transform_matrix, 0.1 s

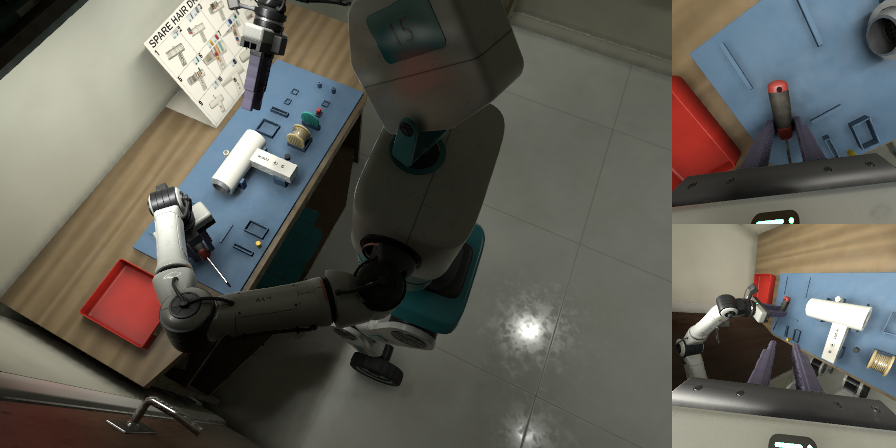R 471 -77 298, 0 70 -71, 0 -71 -70, 30. L 515 216 27, 0 0 -100, -44 -90 0, 38. Base. Camera 21 482 1091, 17 -40 -90, -92 -39 0
right matrix: 1.000 -0.003 -0.001 0.471 -0.001 -0.715 0.699 -0.077 -0.003 -0.699 -0.715 0.298; gripper: 0.030
left matrix: 0.899 -0.437 -0.003 0.515 -0.437 -0.899 -0.001 0.216 -0.002 0.002 -1.000 0.027; gripper: 0.038
base: 0.000 0.000 0.000

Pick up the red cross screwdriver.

right matrix: 1.000 -0.001 -0.002 0.471 0.000 -0.715 0.699 -0.077 -0.002 -0.699 -0.715 0.298
left gripper: 0.000
